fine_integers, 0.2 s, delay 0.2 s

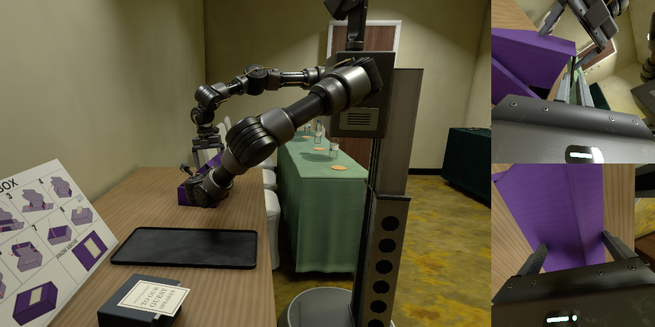R 581 18 963, -14 0 -99, -99 2 14, 104. L 538 120 967, -1 -100 0, -74 0 67, 13. Base. Camera 246 1196 1299, 15 -95 -26, -99 -16 1
58091,1801,96253,21279,-21677,-1589,10373,53829,11957,96660,14688,-6616,6480,1308,0,0,0

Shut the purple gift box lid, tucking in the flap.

58141,1815,96134,21292,-21660,-1583,10317,54484,15712,95790,14692,-8338,7399,1308,16,1,-1
